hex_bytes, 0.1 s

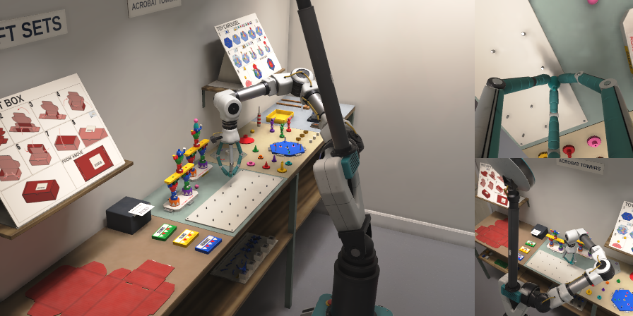R -28 953 2004, 0 100 0, -13 0 99, 16, tips 0 -13 199, 12 7 199, -14 8 199. Camera 1002, 0 40 91, 100 0 0

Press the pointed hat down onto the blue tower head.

8A67B0711800800800FE1800800800800800800800800800
